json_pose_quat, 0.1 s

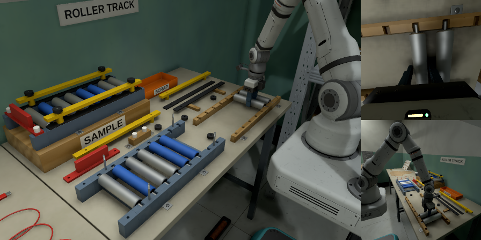R 452 -236 21, 0 0 -100, 4 -100 0, 42. Base. Camera -51 850 622, 55 -65 -52, -75 -66 2
{"arm": {"position": [0.452, -0.236, 0.021], "rotation": [0.000, -1.000, -0.022, -0.001], "gripper": 0.042}, "base": [0.000, 0.000, 0.000]}

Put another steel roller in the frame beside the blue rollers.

{"arm": {"position": [0.452, -0.236, 0.022], "gripper": 0.024}, "base": [0.000, 0.000, 0.001]}
